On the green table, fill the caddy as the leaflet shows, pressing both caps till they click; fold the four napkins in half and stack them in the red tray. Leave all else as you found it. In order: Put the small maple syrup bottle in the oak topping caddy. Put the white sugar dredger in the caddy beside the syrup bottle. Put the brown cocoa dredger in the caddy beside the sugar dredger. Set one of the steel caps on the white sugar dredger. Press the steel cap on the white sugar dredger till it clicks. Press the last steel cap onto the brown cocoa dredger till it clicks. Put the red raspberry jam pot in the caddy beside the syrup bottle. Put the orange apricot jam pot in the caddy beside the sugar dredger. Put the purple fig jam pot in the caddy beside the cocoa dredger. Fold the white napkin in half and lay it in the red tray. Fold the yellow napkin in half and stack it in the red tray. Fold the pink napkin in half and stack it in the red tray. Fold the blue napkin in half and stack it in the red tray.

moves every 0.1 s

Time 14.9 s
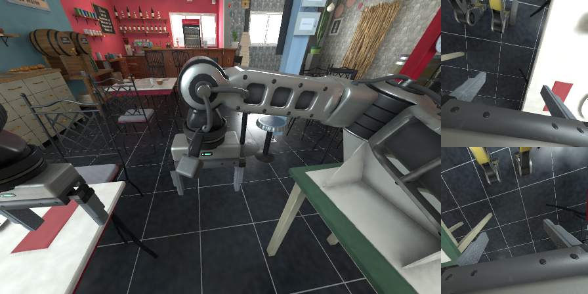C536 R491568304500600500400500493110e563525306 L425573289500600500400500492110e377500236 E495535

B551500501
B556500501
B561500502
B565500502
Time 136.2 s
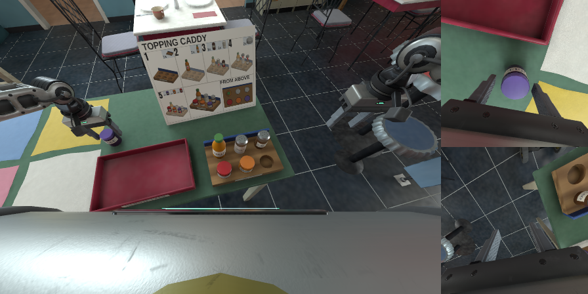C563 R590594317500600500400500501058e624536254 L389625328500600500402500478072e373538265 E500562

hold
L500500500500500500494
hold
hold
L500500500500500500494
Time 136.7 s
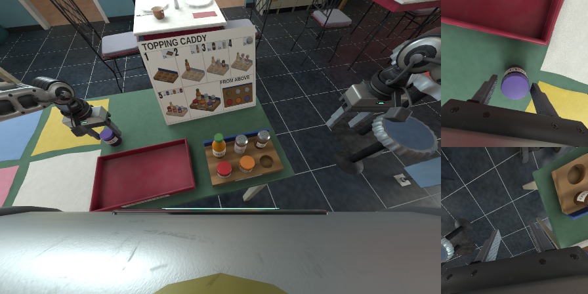C563 R590594317500600500400500501058e624536254 L389625328500600500402500478066e373538265 E500562

hold
L500500500500500500494
hold
L500500500500500500494
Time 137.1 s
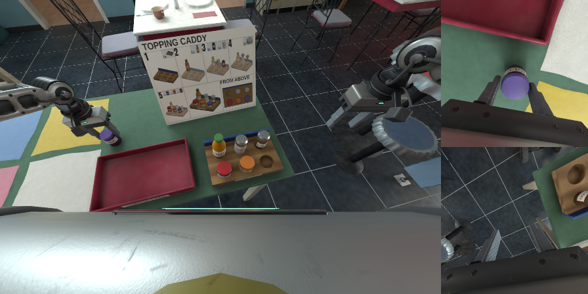C563 R590594317500600500400500501058e624536254 L389625328500600500402500479054e373538265 E500562

hold
L501500500500500500494
hold
hold
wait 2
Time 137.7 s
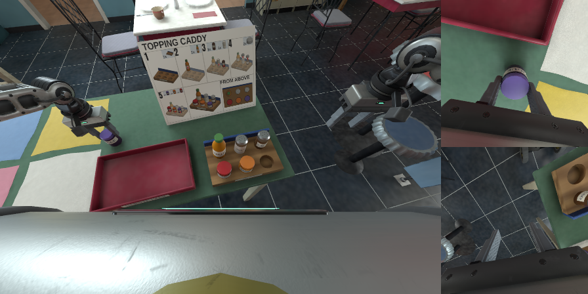C563 R590594317500600500400500501058e624536254 L389625328500600500402500478049e373538265 E500562

L500493500
L500485500
L500475500
L500468500
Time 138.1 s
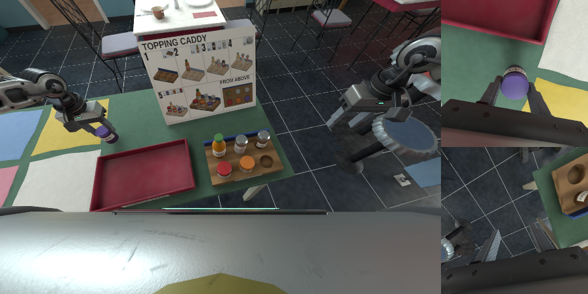C563 R590594317500600500400500501058e624536254 L389617328500600500402500479049e372536264 E500562

L503459499
L508456496
L521467489
L535482483
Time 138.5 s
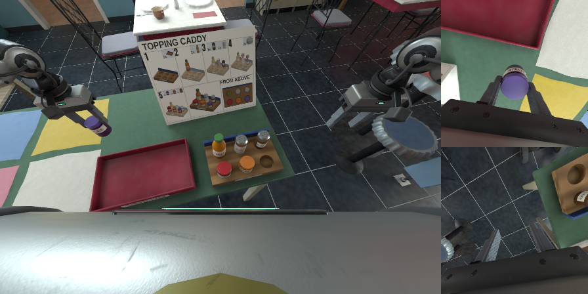C563 R590594317500600500400500501058e624536254 L396602325500600500402500478049e370532259 E500562

L543492480
L544497479
L544500478
L545500478
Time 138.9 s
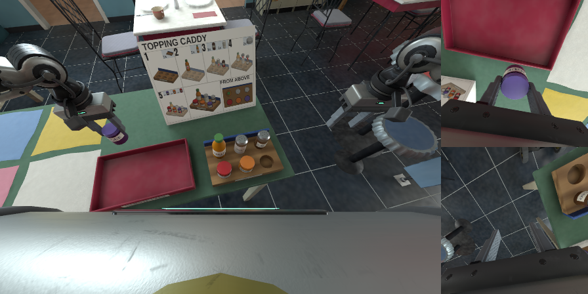C563 R590594317500600500400500501058e624536254 L412601317500600500402500478049e370532259 E500562

L545500479e505501514
L545500479
L545499479
L545499478
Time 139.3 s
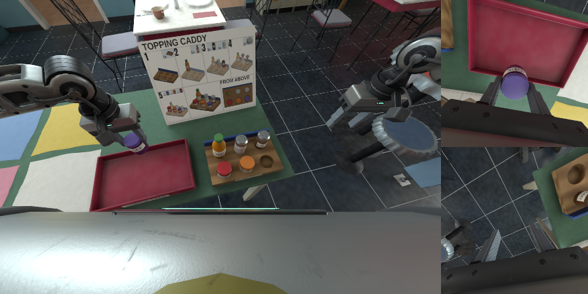C563 R590594317500600500400500501058e624536254 L434601306500600500402500479049e373534266 E500562

L545499478
L545500479
L545500478
L545499478e529509537
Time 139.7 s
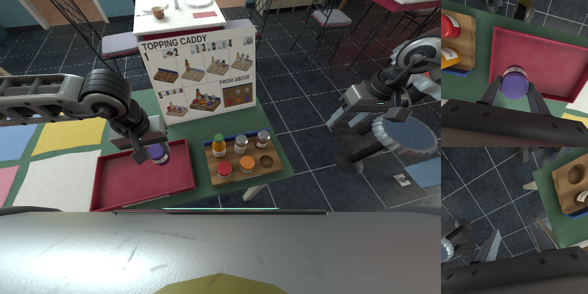C563 R590594317500600500400500501058e624536254 L454601296500600500402500479049e382538280 E500562

L545499479e534509538
L545499481e540511537
L547500484e546512536
L548500489
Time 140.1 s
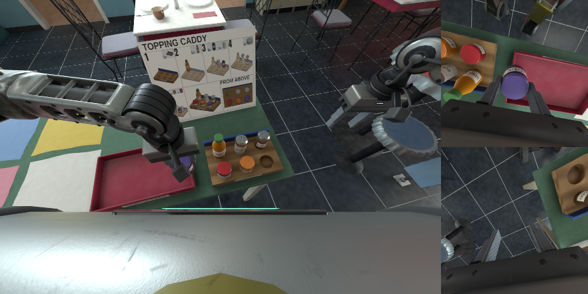C563 R590594317500600500400500501058e624536254 L471601289500600500402500479049e399543296 E500562

L549499495
L550499500
L550499506
L549499510
